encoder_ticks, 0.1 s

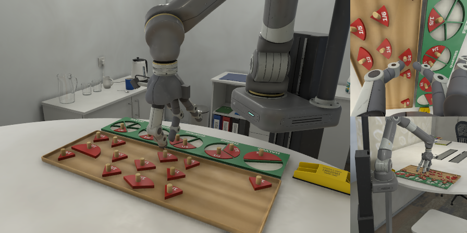R joints -68 26 -49 110 3 68 127, 487 217 68, -5 -5 -100, -73 -68 7, 20, tips 0 -22 176, 30 122 159, 0 21 178, -30 125 157. Torso joints 920. Base. Camera 666 904 393, -26 -90 -35, -96 27 1
1277,2349,1488,3294,2080,2823,3492,20,0,-22,176,30,122,159,0,21,178,-30,125,157,920,0,0,2048

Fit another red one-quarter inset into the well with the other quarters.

1288,2368,1492,3282,2103,2821,3505,20,0,-23,176,30,126,156,0,21,178,-30,125,157,920,0,0,2048
